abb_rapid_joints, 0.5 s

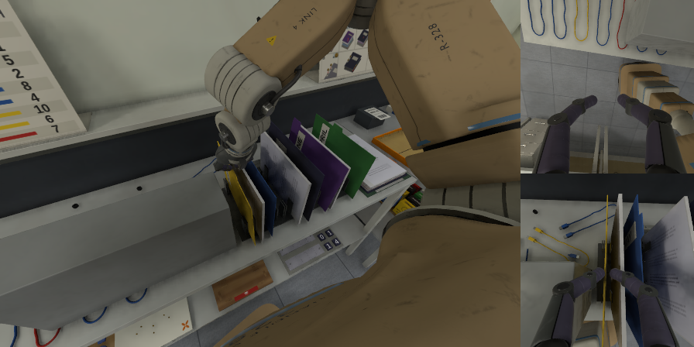R joints 129 17 -126 124 -64 -9 -68, 436 -219 234, 49 -12 -86, -22 -98 2, 7, tips 0 -12 146, 0 11 147. L joints 162 46 -146 110 -81 41 -137, 318 411 347, 0 0 -100, 0 -100 0, 30, tips 0 24 146, 0 -23 147. Torso joints 541. Base. Head -37 46. Camera 83 -47 605, 56 -42 -72, -60 -80 0
T_ROB_R: MoveAbsJ [129.3,17.0,-126.5,123.5,-63.7,-9.2,-67.8], vmax, fine, tool0;
T_ROB_R: g_MoveTo 6.7;
T_ROB_R: Set_thumb [0.0,-11.9,145.8];
T_ROB_R: Set_index [0.0,11.4,146.6];
T_ROB_L: MoveAbsJ [162.2,46.5,-146.4,110.0,-81.3,40.7,-136.7], vmax, fine, tool0;
T_ROB_L: g_MoveTo 29.8;
T_ROB_L: Set_thumb [0.0,23.6,145.9];
T_ROB_L: Set_index [0.0,-22.9,146.7];
Set_torso [540.7];
Set_base [0.0,0.0,0.0];
Set_head [-36.6,45.9];

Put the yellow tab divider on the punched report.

T_ROB_R: MoveAbsJ [127.3,15.5,-126.9,123.3,-63.7,-10.5,-67.2], vmax, fine, tool0;
T_ROB_R: g_MoveTo 3.7;
T_ROB_R: Set_thumb [0.0,-10.0,145.3];
T_ROB_R: Set_index [0.0,7.9,145.6];
T_ROB_L: g_MoveTo 30.3;
T_ROB_L: Set_index [0.0,-23.2,146.8];
Set_head [-36.4,45.8];
